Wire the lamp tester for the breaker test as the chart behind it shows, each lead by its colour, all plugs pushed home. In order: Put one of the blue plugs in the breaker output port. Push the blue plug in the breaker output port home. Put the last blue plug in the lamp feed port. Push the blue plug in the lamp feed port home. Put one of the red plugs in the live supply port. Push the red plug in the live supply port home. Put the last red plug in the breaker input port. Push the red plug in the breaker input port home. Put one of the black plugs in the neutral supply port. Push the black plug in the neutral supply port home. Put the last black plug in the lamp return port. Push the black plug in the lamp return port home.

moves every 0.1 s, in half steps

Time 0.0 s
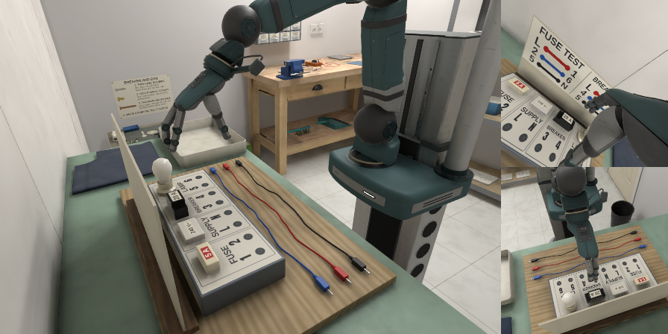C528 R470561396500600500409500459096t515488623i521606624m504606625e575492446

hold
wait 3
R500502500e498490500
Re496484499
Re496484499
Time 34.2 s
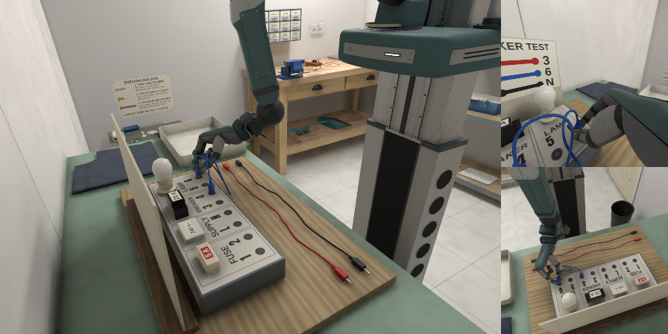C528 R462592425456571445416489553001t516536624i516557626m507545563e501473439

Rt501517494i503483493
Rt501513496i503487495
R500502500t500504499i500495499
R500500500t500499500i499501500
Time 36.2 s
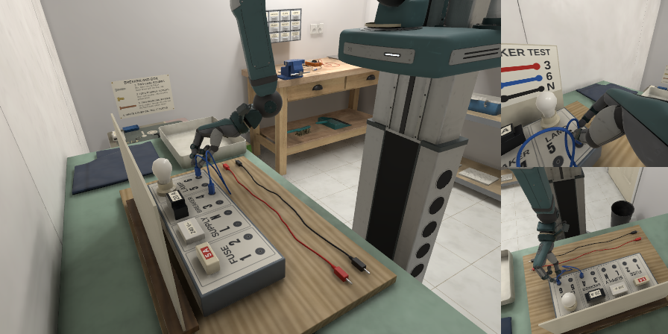C528 R461588425458573446416490553000t515536624i516556625m506543574e503467440

Rt500499500i500495500
Rt500503499i500497499
Rt500510497i501490496m500500498
Rt501516495i502487494m500500497
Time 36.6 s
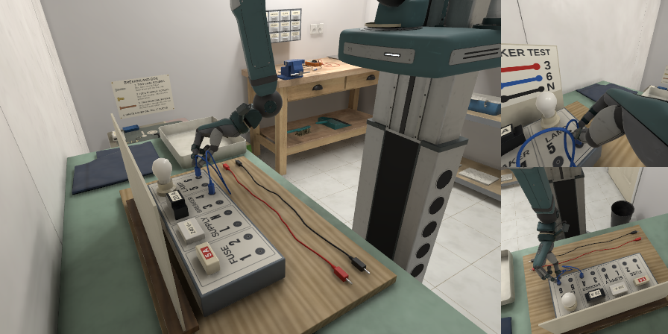C528 R461588425458573446416490553000t515537624i516554625m506543574e503467440

Rm500500497
Rm500500497
R500502500m500500497
R500506500m500500497
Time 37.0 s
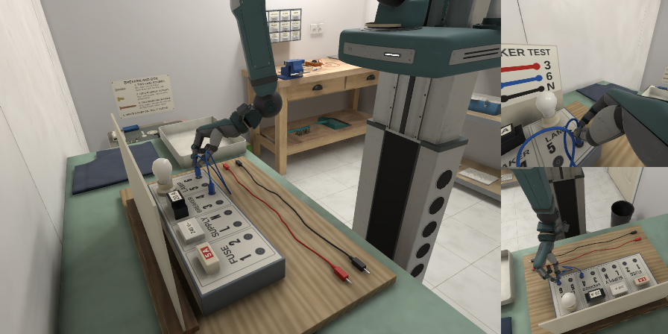C528 R461588425457573446416490553000t516538624i516554625m506543569e502467440

R502512500
R502518500m500500497
R502520500
R504522499
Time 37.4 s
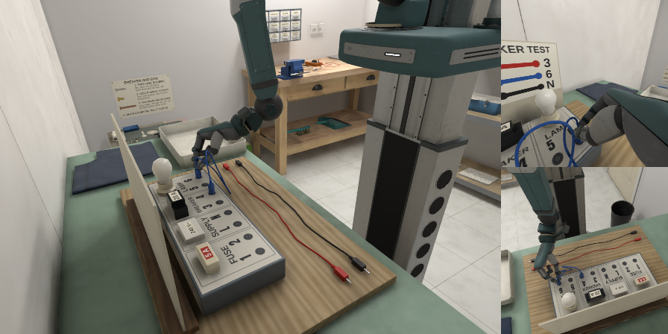C528 R462590425457572446416490553000t517539624i516554625m506543566e502469439

R504522499m500500497
R502522500
R502522500
R502522500m500501499
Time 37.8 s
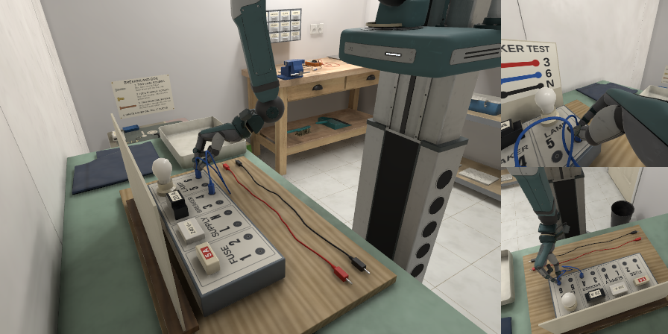C528 R462591425456572446416489553000t519540624i516555625m506544563e501471439

hold
hold
R500514500t497512496i502487495
R500508500t497505498i501494498m500500502
R500504500t496495500i500504500m500499505
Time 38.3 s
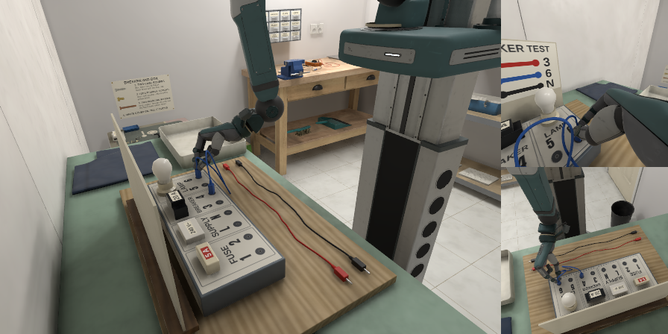C528 R462590425457572446416489553000t519539624i516555625m506544564e502470440

R500498502t496490500i499510500m500499506
R502492502t496489501i499510500m500500505
R505486505t498491500i499508500m500500503
R508476510500502500500t499497500i499503500m500500502
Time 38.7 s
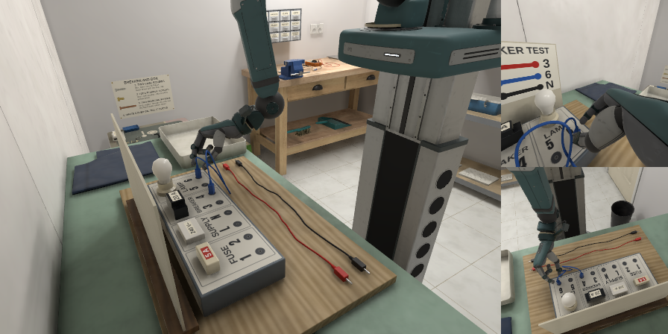C528 R463588426457573446416490553011t515528624i515565625m507544570e502468440

R511466516500504500500m500500502
R516450521500506500500t500501500i500499500m500500502
R521436527500506500500m500500502
R524436525500506500500m500500502
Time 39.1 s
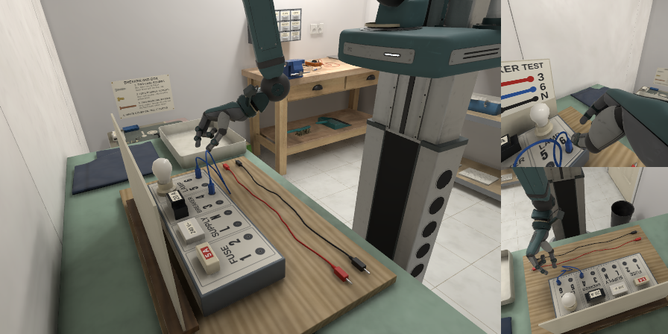C528 R467576431455573448418490557010t515529624i515565625m507544573e505457443

R520446522500506500500m500500502
R510468512
hold
R500500500
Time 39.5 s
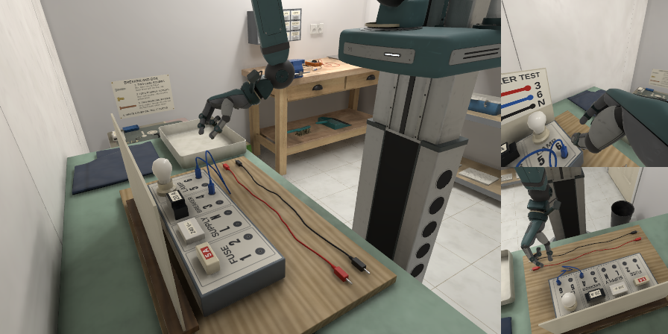C528 R469571433454573449419490558010t515529624i515565625m507543574e509450445

hold
R500500498500500498500t500498500i500503500
R506498491500498490500
R519496477501494482500
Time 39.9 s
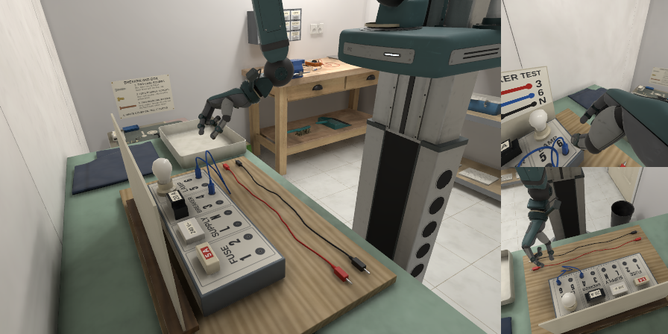C528 R470571432459575448418494557013t515527624i515567625m507544574e510448445

R542496451503486476500
R561496426503480472500
R569498416503476472500
R569498416503476472500
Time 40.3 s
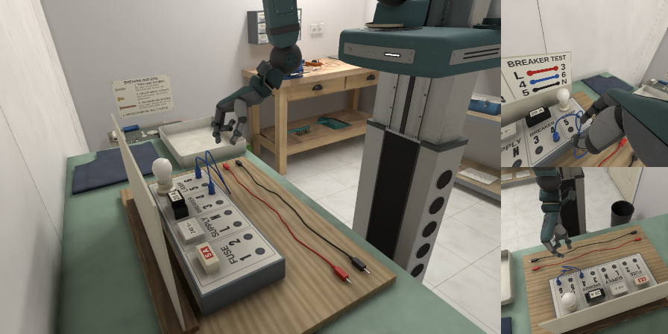C528 R484570417482582446411510544014t515527624i515567625m507544574e517439436

R569498416505474473500
R569498416507474475500
R570498412506472479500
R572500410505470483500
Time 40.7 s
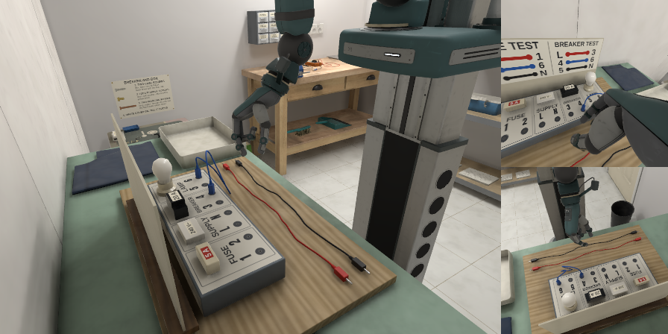C528 R499570400507586449407523527014t515527624i515567625m507544574e526432425

R575502409505468487500
R577506407504468491500
R577516407498468500500
R576528411490468508500
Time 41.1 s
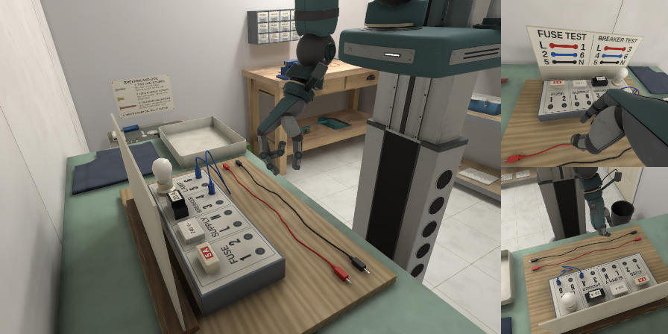C528 R516573381521586454404526504014t515527624i515567625m507544574e535432411

R576544415483470513500
R573556418481472515500
R570566422479474516500
R569572426477474516500
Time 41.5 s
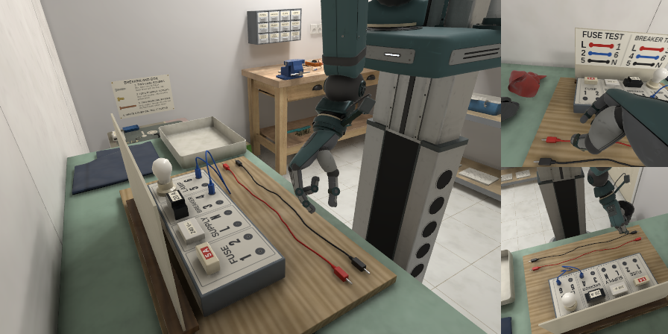C528 R531585364523582447403514481014t515527624i515567625m507544574e537450391

R566570431477476514500
R560564440477480512500
R541544459478486510500
R522524480482494509500
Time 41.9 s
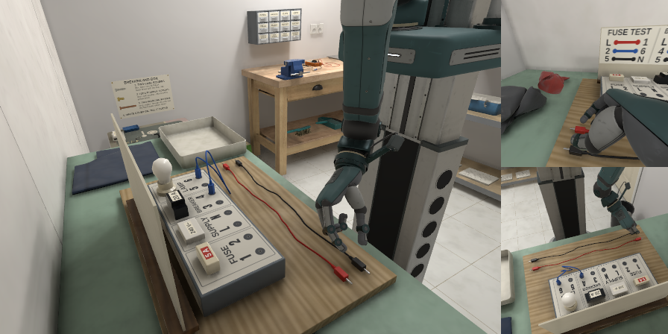C528 R541596353523575438406502467014t515527624i515567625m507544574e543472378

R509508494489498504500
hold
hold
R500502500
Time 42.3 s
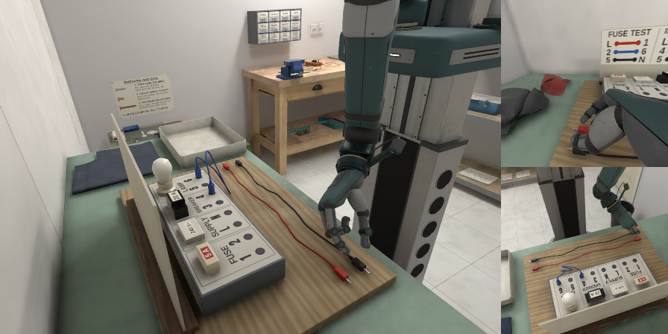C528 R542597353523573436406500467014t515527624i515567625m507544574e544476376

R498502500
R490508498500502500500
R481516494500504500500
R473526493500504500500
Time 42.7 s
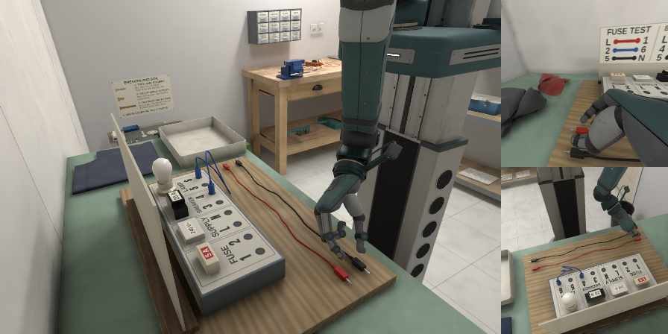C528 R539599352522573435405500468014t515527624i515567625m507544574e543477377

R469532492500506500500
R476534495
R486534497
R492526500
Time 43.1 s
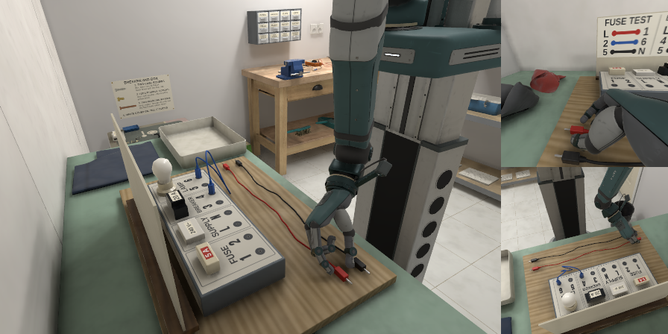C528 R535607350520573435404500471014t515527624i515567625m507544574e540484377

R496514501500500500500
R500506502
R500502500500500500500
R498502500
Rt499499500
Rt499504500i499496500
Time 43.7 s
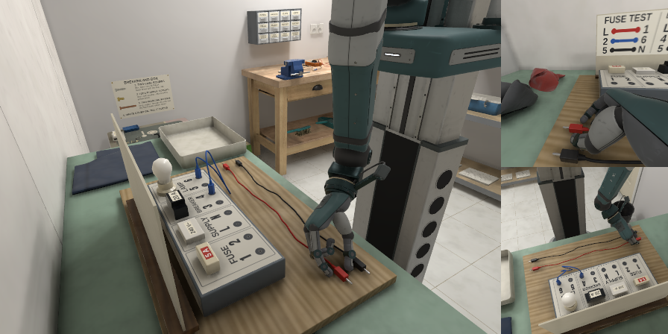C528 R535608351520573435404500471013t516527624i516567625m507544574e540486377

hold
Ri500495500
Rt500504500i501494500
Ri501494500
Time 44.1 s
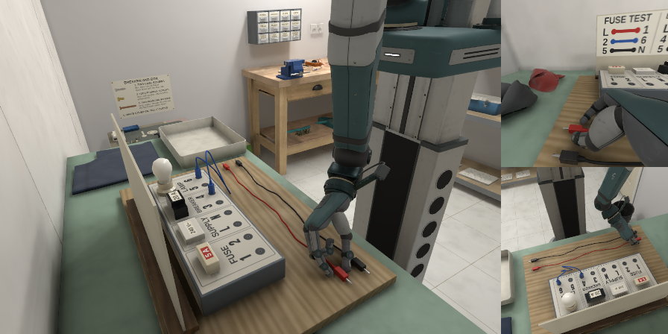C528 R534608351520573435404500471008t516531624i515564626m507544574e540486377

Rt499504500i500493500
Rt499504500i500493500
Rt499504500i501492499
Rt499505500i501491499
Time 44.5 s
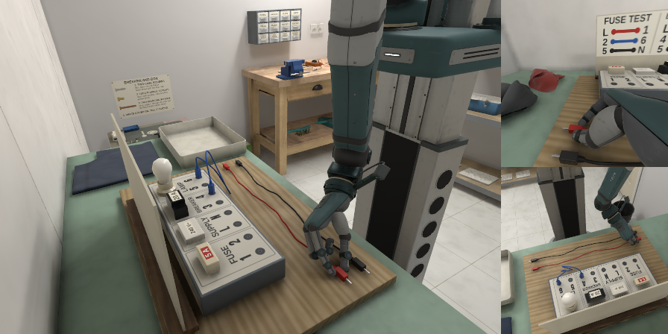C528 R534607351520573434404500471002t516534625i516559627m507544574e540486377

Rt500504499i501493498
Rt500509497i502488496m500500498
Rt501515494i503482492m500500497
Rt501517494m500500497
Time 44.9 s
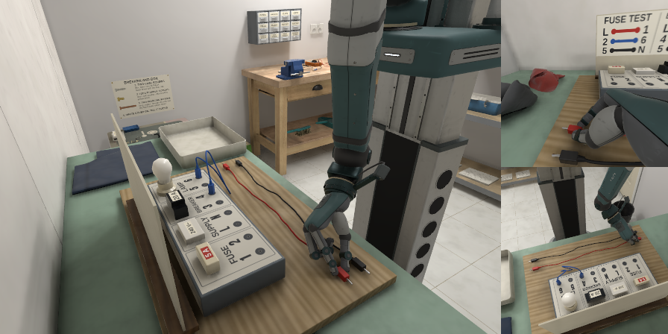C528 R534608351520573435404500471001t516534625i516555627m507544572e540486377

Ri503485493m500500497
Rt500516494m500500497
Rm500500497
hold
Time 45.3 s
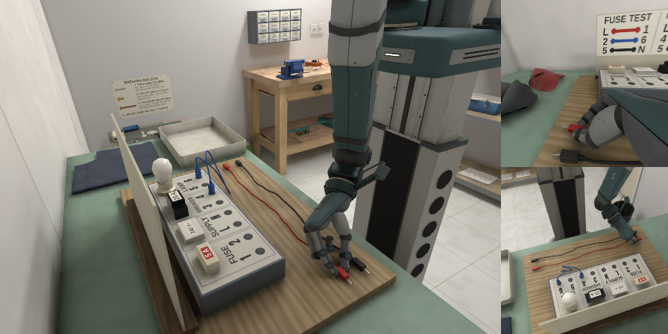C528 R535608351520573435404500471000t516535624i517556626m507544569e540486377

R500498500t500515495m500500497
R500482500498496508500
R500460500495492515500t500513496i502486495m500500497
R499436504493488527500t500509498i501491497m500500497
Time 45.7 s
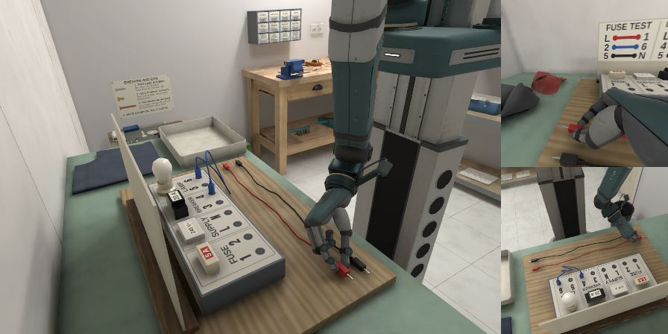C528 R535604351517573434405494468000t516535624i517556626m507544566e540483378

R495424505491486537500t500508497i501492497
R488426510492486543500t500510497i501490497m500501498
R481434513494488550500t501512496i502488496
R475444515498490553500t500513496i502487495
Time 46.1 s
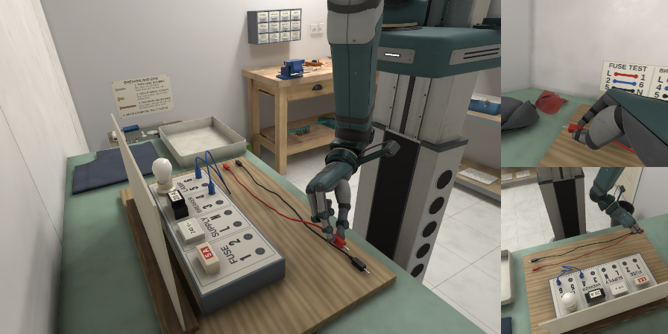C528 R531588353501573432416464460001t516534624i516556626m507545563e539478379

R470454517502494551500t501515495i503485494
R466464520506496552500t501516495i503484494
R461472521512498551500i502484494
R459478523517500548500
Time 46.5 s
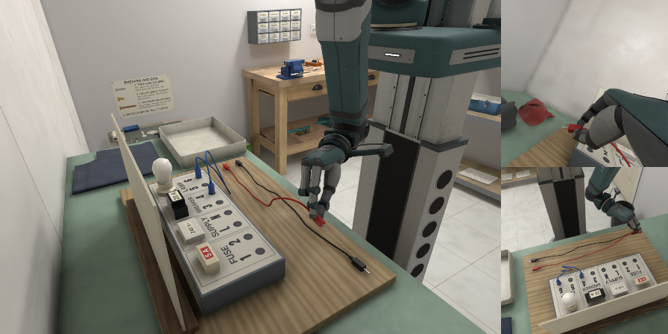C528 R523579357475572435437437454001t516535624i517556626m507545563e534477382

R457482522521502547500
R455486522528502544500
R455488522531502541500
R455490522536502537500t501513496i503486495
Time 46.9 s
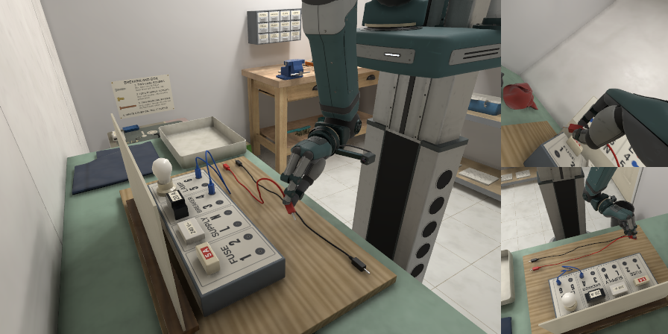C528 R512576362450571450459430442001t516535624i516556626m507545563e530474387

R453492523540502534500t501509498i502491497
R451496523543500531500t500507498i501492498
R451500523546500525500
R451502521547498521500i501492497m500500501
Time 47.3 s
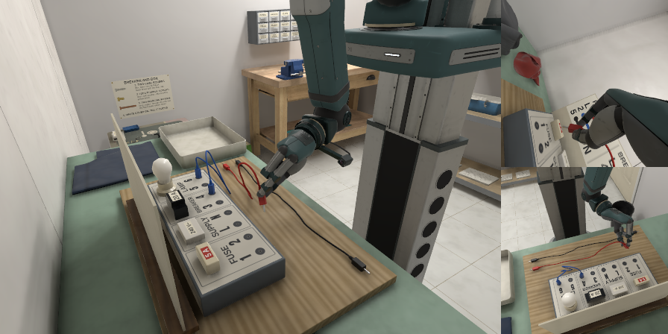C528 R501575368433569473474444421001t516534624i516557626m507545563e526467392

R453504519550496518500t501509497i502490496
R458510518551494512500t501511497i502489496
R464518517549490508500t501513496i502488496m500500499
R475532512542490504500t501514495i502486495
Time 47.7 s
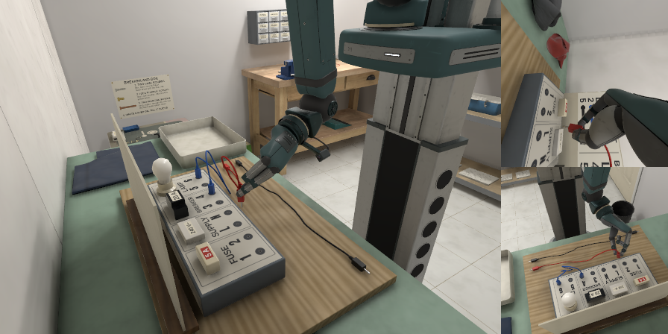C528 R492578372427568495484475405001t516535624i516557626m507545564e525458397

R489542504533490500500t501515495i502484494
R496540501520492500500t501516494
R500530500
R502516500t501513496i503486495
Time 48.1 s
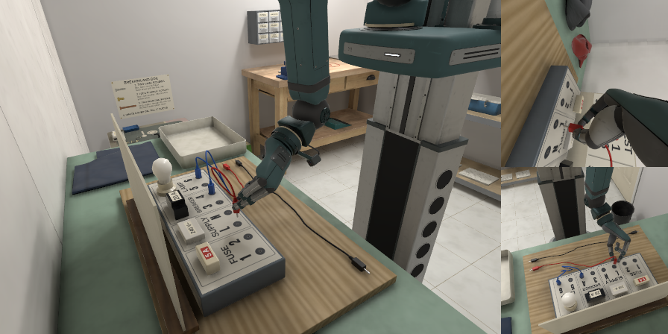C528 R490586373426568502489491401000t516535624i516557626m507545563e524462397

Rt500508498i502490497
Rt500506498i501492497
Rt500507498
Rm500500501
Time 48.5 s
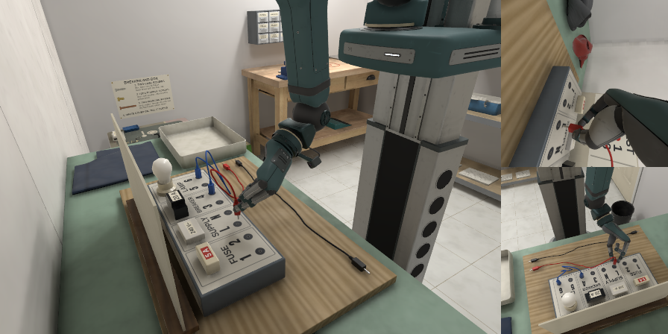C528 R490586373427568501489490401001t516534624i516557626m507545563e524462396

hold
R500502500502498502500
R500508500502496509500
R500514500504494511500
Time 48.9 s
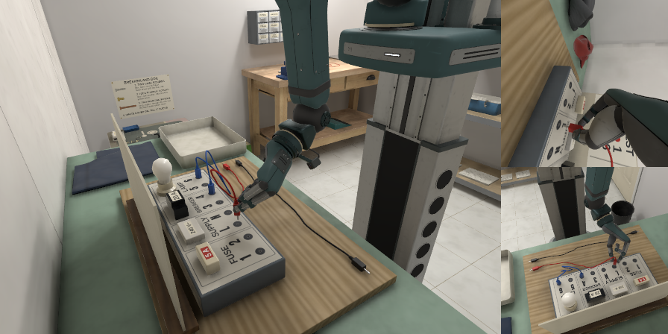C528 R490587373425566501491491401001t516534624i516557626m507545563e523464396

R500514500503496507500
R500510500
R500510500
R500508500
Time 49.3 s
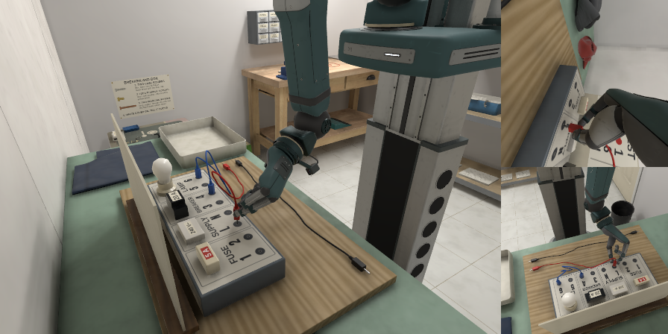C528 R490590373423564500493492401001t516534624i516557626m507545563e523468395

hold
hold
R500504500
R500508500t500509497
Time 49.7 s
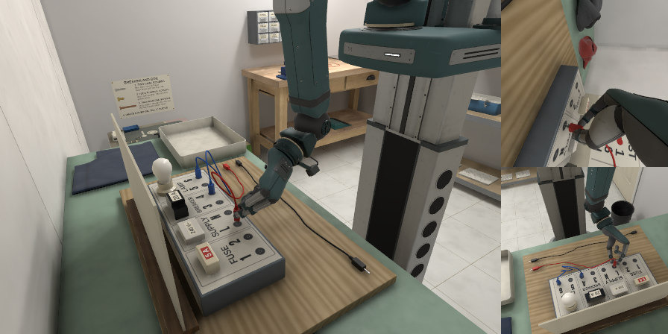C528 R490590373423563500493492401001t516534624i516557626m507545563e523468395

R500510500
R502510502t501511497i502489497m500500499
Rt501512496i502487496
R500502500500500500500t502513496i503485495
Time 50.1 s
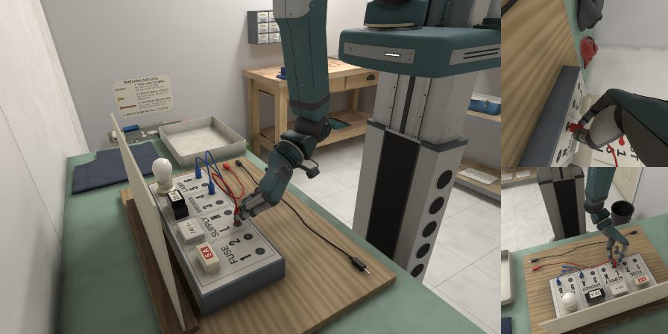C528 R490592373423563500493492401001t515536624i516557626m507545563e522470395

Rt502515495i503483494
Rt502517494i503481493
Rt502513495i502485494
Rt501505499i501495499
